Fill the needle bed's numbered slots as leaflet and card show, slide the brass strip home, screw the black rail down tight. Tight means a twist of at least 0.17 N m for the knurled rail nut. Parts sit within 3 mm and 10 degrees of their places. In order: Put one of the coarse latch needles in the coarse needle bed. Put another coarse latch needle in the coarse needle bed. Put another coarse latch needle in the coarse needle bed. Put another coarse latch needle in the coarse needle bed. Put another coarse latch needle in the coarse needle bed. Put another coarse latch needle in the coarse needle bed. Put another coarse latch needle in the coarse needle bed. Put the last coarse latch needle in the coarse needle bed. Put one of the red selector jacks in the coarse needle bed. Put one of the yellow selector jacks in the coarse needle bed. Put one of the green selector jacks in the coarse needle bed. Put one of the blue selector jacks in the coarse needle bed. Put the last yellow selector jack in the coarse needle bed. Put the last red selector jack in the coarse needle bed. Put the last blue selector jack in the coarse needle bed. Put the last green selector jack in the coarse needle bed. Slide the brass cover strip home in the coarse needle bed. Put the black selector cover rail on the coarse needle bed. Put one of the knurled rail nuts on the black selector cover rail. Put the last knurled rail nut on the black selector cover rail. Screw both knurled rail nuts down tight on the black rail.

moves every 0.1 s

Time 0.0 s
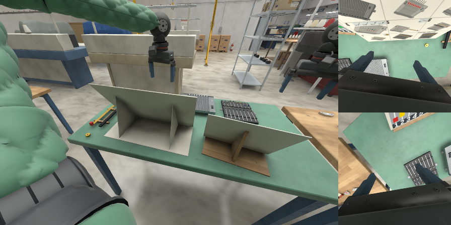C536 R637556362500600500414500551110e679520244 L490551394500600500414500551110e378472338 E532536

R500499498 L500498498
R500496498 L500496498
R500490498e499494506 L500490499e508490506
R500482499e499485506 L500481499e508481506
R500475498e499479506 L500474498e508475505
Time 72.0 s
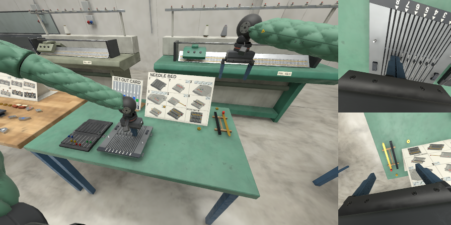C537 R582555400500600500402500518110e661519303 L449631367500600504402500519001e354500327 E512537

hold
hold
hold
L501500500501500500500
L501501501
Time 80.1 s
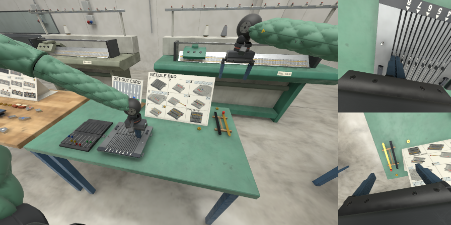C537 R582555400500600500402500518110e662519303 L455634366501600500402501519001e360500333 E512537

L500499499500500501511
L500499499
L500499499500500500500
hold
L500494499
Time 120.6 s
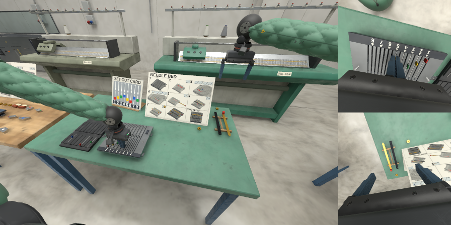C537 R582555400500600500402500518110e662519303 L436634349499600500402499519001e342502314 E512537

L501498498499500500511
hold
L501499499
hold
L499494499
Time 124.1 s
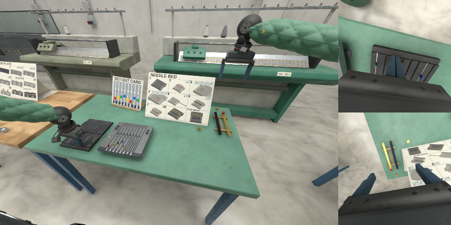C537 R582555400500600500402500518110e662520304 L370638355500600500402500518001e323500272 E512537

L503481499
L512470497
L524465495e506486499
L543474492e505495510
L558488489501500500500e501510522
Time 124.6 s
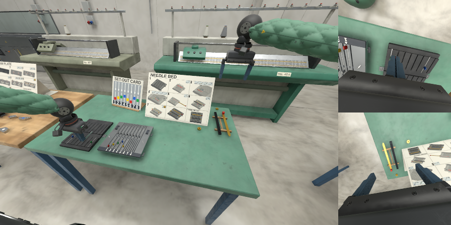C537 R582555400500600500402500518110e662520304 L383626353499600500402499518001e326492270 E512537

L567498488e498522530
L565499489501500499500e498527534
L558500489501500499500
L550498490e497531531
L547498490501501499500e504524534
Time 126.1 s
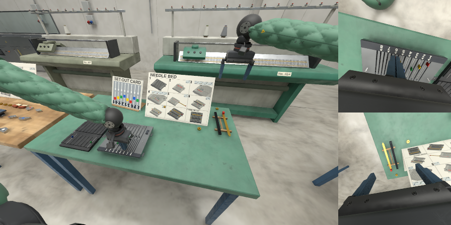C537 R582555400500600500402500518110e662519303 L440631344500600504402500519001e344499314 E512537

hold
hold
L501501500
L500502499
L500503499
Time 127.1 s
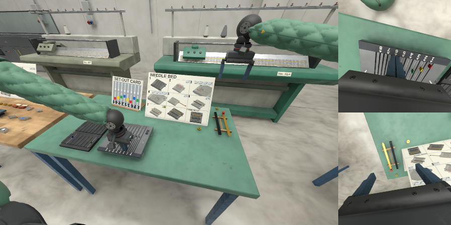C537 R582555400500600500402500518110e662520304 L441634344500600501402500519001e345500316 E512537

hold
L501499498499500500500
hold
hold
L501499498500500500511
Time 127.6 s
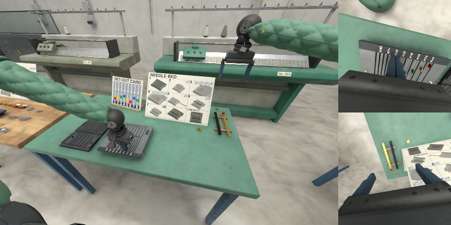C537 R582555400500600500402500518110e662520303 L441634344500600500402500519001e346500317 E512537

hold
hold
hold
L500496499
L499489499
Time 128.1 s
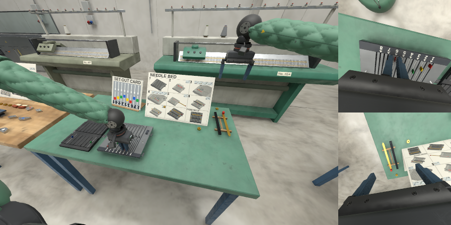C537 R582555400500600500402500518110e662520303 L441633344500600500402500519012e346500317 E512537

L493483501
L477483505
L461488510
L448494514
L443498516
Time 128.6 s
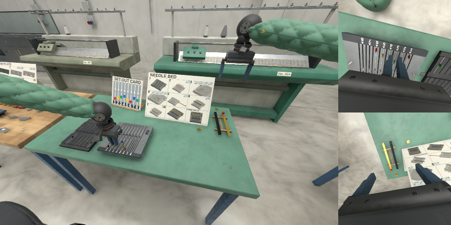C537 R582555400500600500402500518110e662520304 L424628349501600500402501519012e332503299 E512537

L443499516e476512462
L444498515e487498469
L445497515e493492475
L442497516e494492477
L442498516e496493481
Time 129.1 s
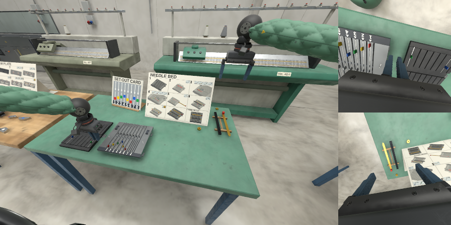C537 R582556400500600500402500518110e662520304 L395628357501600500402501519012e323504279 E512537

L440498516500499501500e498493485
L440499516e498496488
L441498515
L441498516
L444499515501500501500
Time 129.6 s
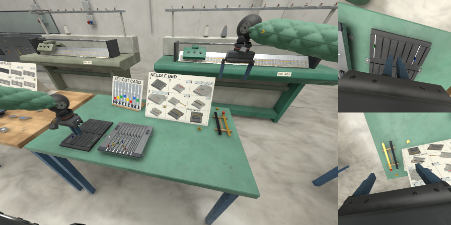C537 R582555400500600500402500518110e662520304 L364628365501600499402501518012e323500270 E512537

L449506514e495513502
L457512511
L476516505
L489515502
L499508500
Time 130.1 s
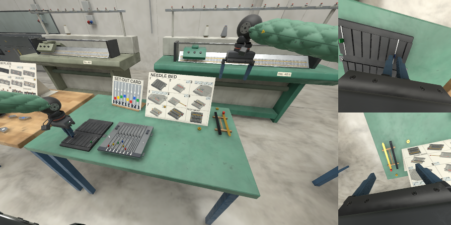C537 R582555400500600500402500518110e663520304 L349635369501600500402501518012e321505269 E512537

L501501499
hold
hold
L501503498500499501500
L500508498
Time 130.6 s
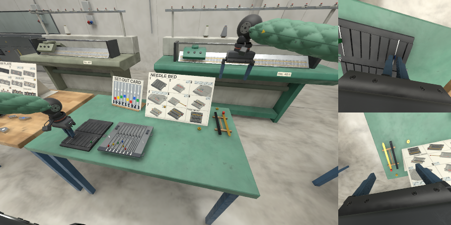C537 R582555400500600500402500518110e662520304 L349637369499600500402499518012e320506270 E512537

L500508499
L501505499500500500488
hold
L501499498
hold
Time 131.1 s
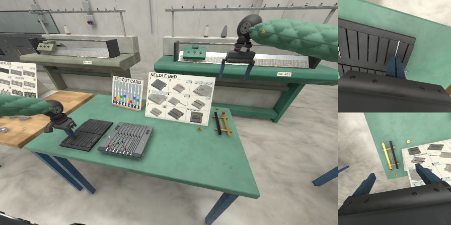C537 R582555400500600500402500518110e663520303 L349639369499600500402499518001e320508271 E512537

L501497498
L501490499
L503481499
L512470497
L524466494e505486499
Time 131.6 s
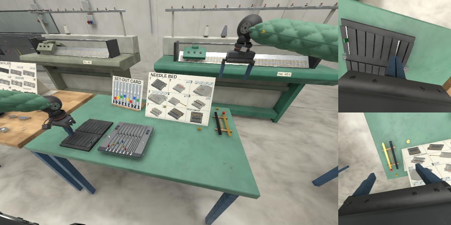C537 R582555400500600500402500518110e663520303 L352631369499600500402499518001e321504269 E512537

L543473491e505490506
L559488488e503502515
L566497488501500499500e501511519
L566499488e500516522
L568499487501501499500e500519526
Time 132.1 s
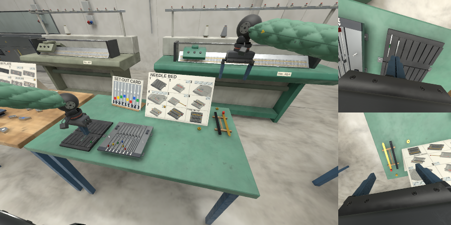C537 R582555400500600500402500518110e662520304 L382626364500600501402499518001e323501274 E512537

L565498486e502520530
L562498487e499528530
L554498489501500499500e503523531
L552499490e510509536
L553498489501500499500e523493544
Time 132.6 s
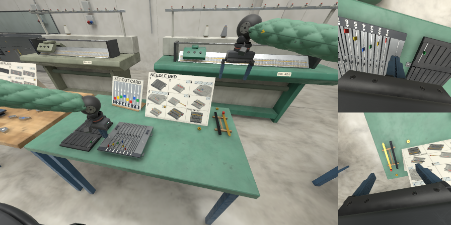C537 R582555400500600500402500518110e662520304 L412626359500600502402499518001e325508288 E512537

L556498489501500499500e532482550
L560498489501501499500
L563499488501501499500
L558502488
L548506490
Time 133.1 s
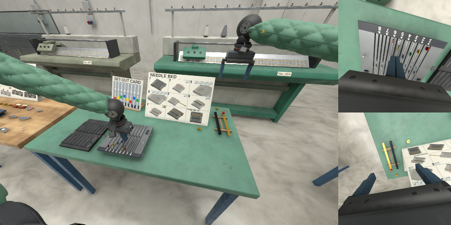C537 R582555400500600500402500518110e661520303 L441627354500600504402499519001e344497313 E512537

L531509493
L514510496
L503507498
hold
hold
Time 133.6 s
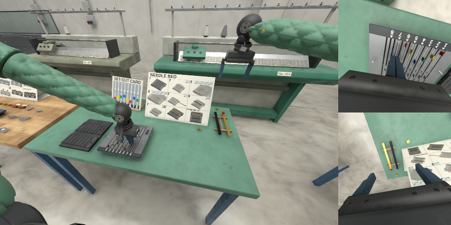C537 R582555400500600500402500518110e662519303 L447631353501600504402500519001e353496323 E512537

hold
L501500500
L501502500501500500500
L501502500
L500502499
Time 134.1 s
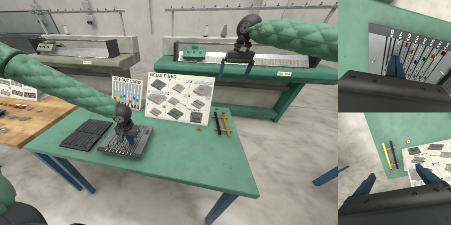C537 R582555400500600500402500518110e662519303 L447632354501600504402500519001e353496323 E512537

L500502499
L501502499500500500500
L501502499498500501500
L501502499496500501500
L501501499
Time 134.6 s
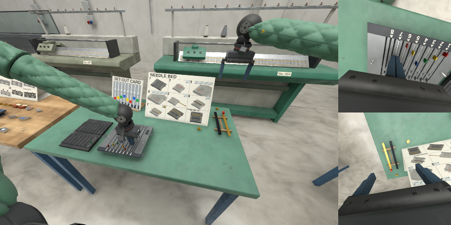C537 R582555400500600500402500518110e662519303 L447634354500600500402500519001e355497325 E512537

L501500499
L501499499500500500500
hold
hold
L501499499500500500511
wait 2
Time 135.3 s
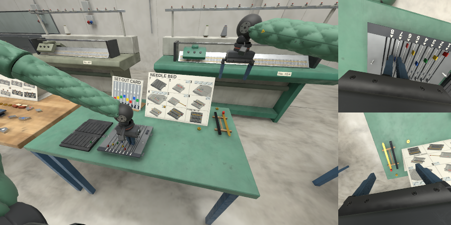C537 R582555400500600500402500518110e662519303 L447634354500600500402500519012e355497326 E512537

L500499499
L500497498
L499490498
L496483499
L480483501
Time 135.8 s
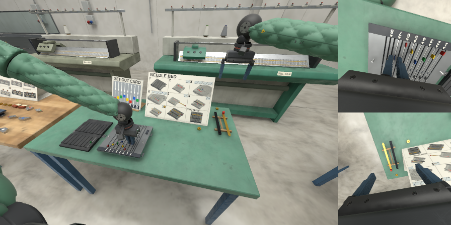C537 R582555400500600500402500518110e662519303 L447631354500600500402500519012e353496323 E512537

L463487503
L451494504
L446497504
L445499505
L446499505
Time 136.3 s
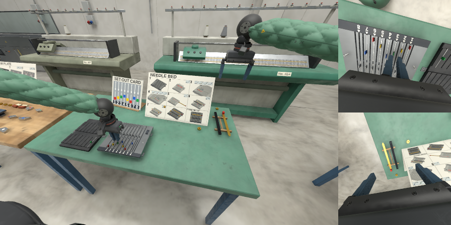C537 R582555400500600500402500518110e662520304 L423628356501600500402501519012e332504300 E512537

L448498504
L450498504e487500471
L449498504500499501500e497482477
L447497505e498482478
L450504503e490504477
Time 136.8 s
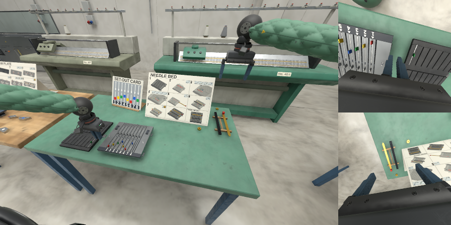C537 R582555400500600500402500518110e662520303 L397628359501600500402501518012e324504280 E512537

L455512502e491512486
L468517501
L485516501
L497510499
hold
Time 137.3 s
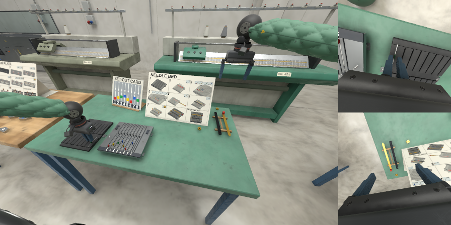C537 R582555400500600500402500518110e662520304 L384635360500600499402501518012e322508276 E512537

hold
hold
hold
hold
L501504499501500500500
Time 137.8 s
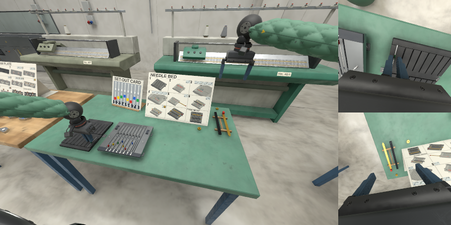C537 R582555400500600500402500518110e662520304 L383635360500600500402500518012e321507276 E512537

L501508499
L501509499
L500505499500500500488
hold
hold
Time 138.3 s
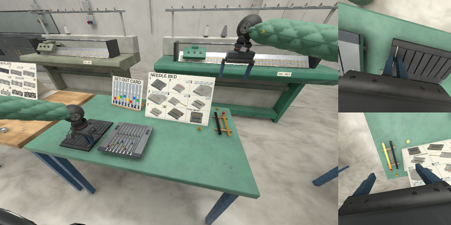C537 R582555400500600500402500518110e662520304 L384639359500600500402500518002e321511277 E512537

hold
L501497499
L501490499
L502480498
L511469497
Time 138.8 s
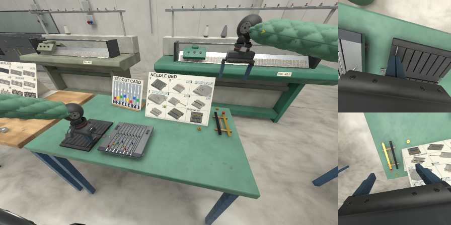C537 R582555400500600500402500518110e662520303 L384636359500600500402500518001e321508275 E512537

L524465495501500500500e504490502
L541475492e503503514
L553489490501500500500e501520525
L553498490e498535529
L548499491
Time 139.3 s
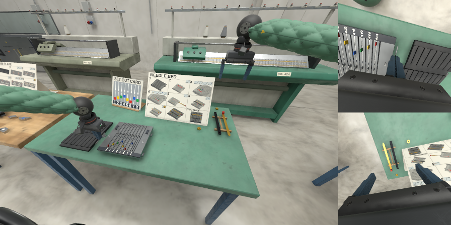C537 R582555401500600500402500518110e662520304 L404626357500600501402499518001e322510281 E512537

L544498491501500499500
L548498489
L551498489
L556498489501501500500
L561499490
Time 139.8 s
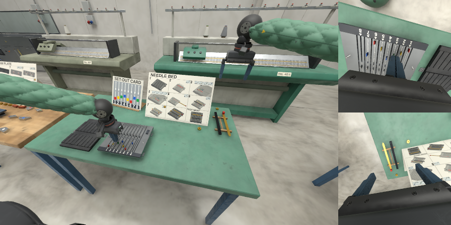C537 R582555400500600500402500518110e662520304 L429626353499600503402499518001e334504303 E512537

L559501490501501499500
L552505490
L537508491
L520510494
L507508497
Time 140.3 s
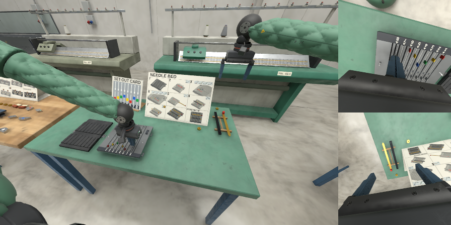C537 R582555400500600500402500518110e661519303 L451629349500600504402499519001e354496324 E512537

L501504499501500499500
hold
L500499499
hold
L500500499
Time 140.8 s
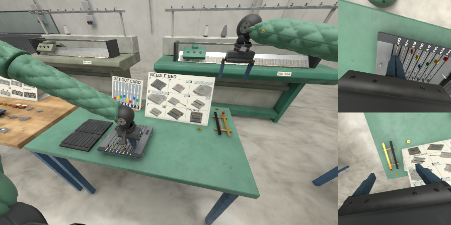C537 R582555400500600500402500518110e662519303 L452631349501600504402500519001e355497326 E512537

L500501499499500500500
L500502499
L500502499
L500502499
L500502499
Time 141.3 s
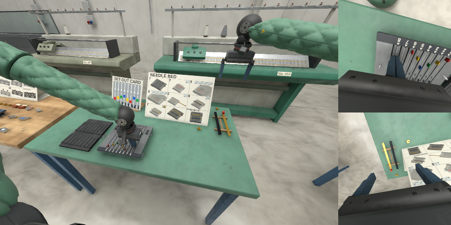C537 R582555400500600500402500518110e662519303 L451632349501600503402500519001e355498326 E512537

L501502499499500500500
L501502499497500501500
L501502499496500501500
hold
hold
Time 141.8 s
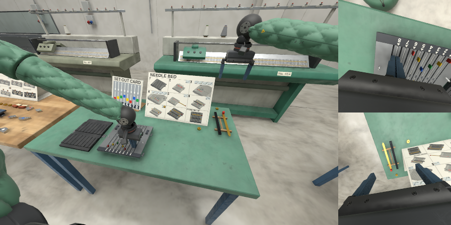C537 R582555400500600500402500518110e661519303 L452634349500600499402500519001e357498328 E512537

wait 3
L500499498
hold
hold
L500499499
hold
L500499499500500500511
hold
hold
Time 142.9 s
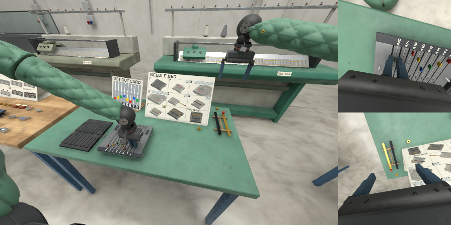C537 R582555400500600500402500518110e662519303 L451634349500600499402500519012e356498328 E512537

L500499499
R501500499500500500460 L500498499
R504507502500500500460 L500492499
R506515506500502500460 L500484499
R508519509500513500460 L498474500
R508519509501525500462 L493467503500499500500
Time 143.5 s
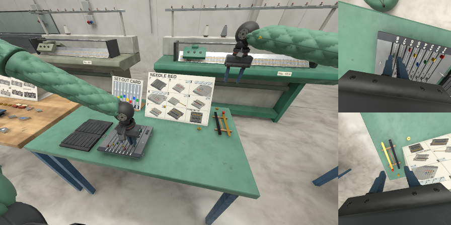C537 R584562403500600499405500530041e662522304 L451627350500600499402500519012e354496324 E512537

R507516508501533500500 L480468509500493500500
R506515506500538500500e496504506 L466474515500486501524
R505514507500540500500e495501506 L458480519500478501500
R506515508500540500500 L457484521500472500500
R507517508500541500500 L456484522500468500500e474515471
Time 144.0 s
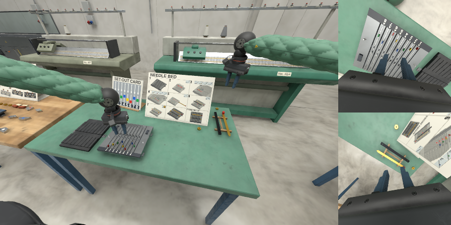C537 R587571408500600499446501584032e662523305 L432615359501600499401501484036e338498305 E512537

R508518508500540500500 L457484521500468501500e478514474
R508517508501540500500 L458484520500467501500
R509517508501541500500 L457483521501467501500
R508516507501540500500 L457483521500467501500
R508516507500540500500e494504508 L457484521500468501500
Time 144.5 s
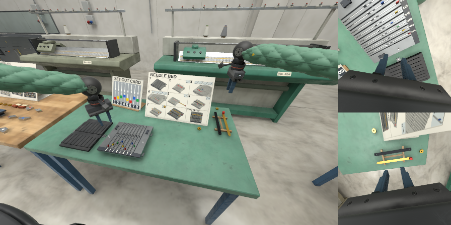C537 R591580413500600500516500599032e661526306 L410608370501600499427501432036e326506288 E512537

R507517508500541500500e493504509 L457484521500467502500
R507517508500541500500e492506511 L457483520500467502500
R507517508500539500500e493506509 L461484519500468501500
R508517507500540500500 L464485517501467501500
R507516508501540499500 L473489512501468501500
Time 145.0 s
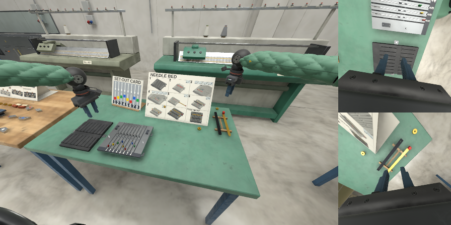C537 R594590418500600499578500562032e660527308 L390601380500600500477500403036e323506279 E512537

R508518508501541499500 L481491507500470501500
R507517507500540500500 L492495502500481501500
R508517507500541500500e491506511
R508516508501541500500e491505511 L500498499
R507516508501540500500e491506511
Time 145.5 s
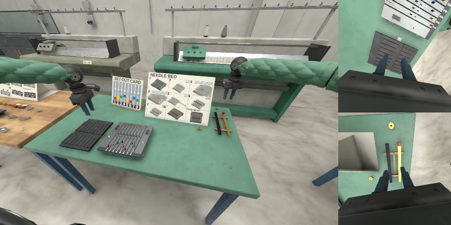C537 R598599422500600500600500494032e658529311 L386600381500600500499500400036e324503278 E512537

R507516508500540500500 L500498498
R507517507500540500500
R507517507500539500500
R508517508500540500500
R508517508500541500500
